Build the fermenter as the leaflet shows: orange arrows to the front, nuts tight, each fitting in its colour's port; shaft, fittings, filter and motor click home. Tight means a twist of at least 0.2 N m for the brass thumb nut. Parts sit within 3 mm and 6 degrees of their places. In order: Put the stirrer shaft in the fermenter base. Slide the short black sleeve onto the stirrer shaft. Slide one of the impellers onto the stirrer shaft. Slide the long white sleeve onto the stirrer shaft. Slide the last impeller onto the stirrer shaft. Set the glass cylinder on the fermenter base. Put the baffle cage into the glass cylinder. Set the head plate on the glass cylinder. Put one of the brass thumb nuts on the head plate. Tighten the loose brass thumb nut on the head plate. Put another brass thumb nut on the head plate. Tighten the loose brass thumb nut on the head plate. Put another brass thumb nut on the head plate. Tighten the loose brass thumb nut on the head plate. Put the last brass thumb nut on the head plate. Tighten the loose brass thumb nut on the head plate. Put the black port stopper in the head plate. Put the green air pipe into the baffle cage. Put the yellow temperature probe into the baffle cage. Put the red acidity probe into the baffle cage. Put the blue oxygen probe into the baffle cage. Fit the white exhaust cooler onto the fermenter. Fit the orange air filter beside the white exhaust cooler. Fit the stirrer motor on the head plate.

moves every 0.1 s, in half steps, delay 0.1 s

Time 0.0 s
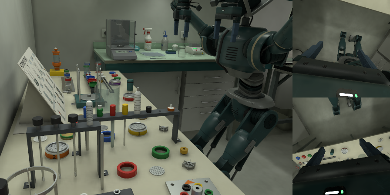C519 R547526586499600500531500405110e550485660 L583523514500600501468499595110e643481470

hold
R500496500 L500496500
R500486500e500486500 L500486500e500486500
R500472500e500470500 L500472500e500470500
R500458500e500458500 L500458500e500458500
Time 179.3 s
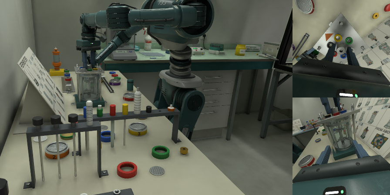C519 R429586575515512402401500485070e465537671 L434567547500600500439500421036e476506486

hold
R498484520514498504500 L500500500500500500514
R496466542527496504500
R494448561540496507500
R495442571546494508500
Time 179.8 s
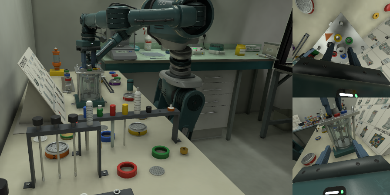C519 R428582581516525405401500483070e466525678 L434567547500600500439500421050e476506486

R491438578550494510500
R493438579551494509500
R495436580551494509500
R495436580551492511500
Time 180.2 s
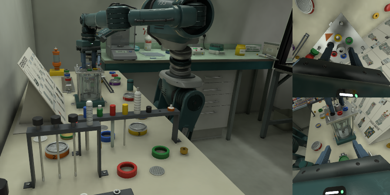C519 R427569597517559421402500480070e472508687 L434567547500600500439500421050e476506486

R492436581551492511500
R491434583551494511500
R491434583550494513500
R491432583550492513500
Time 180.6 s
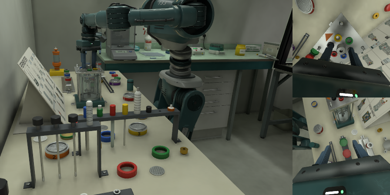C519 R426555615512585448403499476070e477502690 L434567547500600500439500421050e476506486

R491432583549492512500
R492432581549494512500
R493440572544494512500
R494448561536494509500
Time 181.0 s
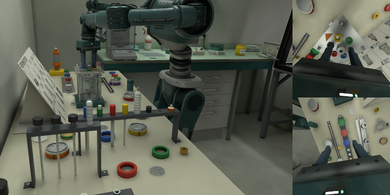C519 R424540632504598481404499472070e477500690 L434567547500600500439500421050e476506486

R494460545526494506500
R496472530520496505500 L500496500
R498486515 L500474500
R500496504 L501450498500498500500
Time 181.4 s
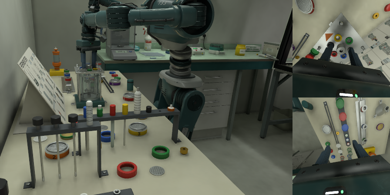C519 R423533641500600500405500469070e476500690 L434566547500600500439500421050e476505486

L501442491500492500500
L501450478500482500500
L501472459500464500500
L500494440500450500500
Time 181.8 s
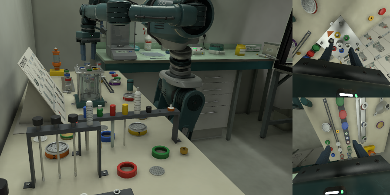C519 R423533641500600500405500469070e476500690 L434555544499600500447500415050e478500482

L500514428500440500500
L500524424500436500500
L500528424500434500500
L500528424500434500500
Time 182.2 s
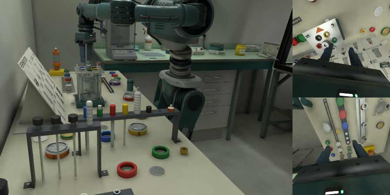C519 R423533641500600500405500469070e476500690 L434558529499600499488499401050e483502471

L502530425500434500500
L500532424500434500500
L500536424500434500500
L500546424500436500500
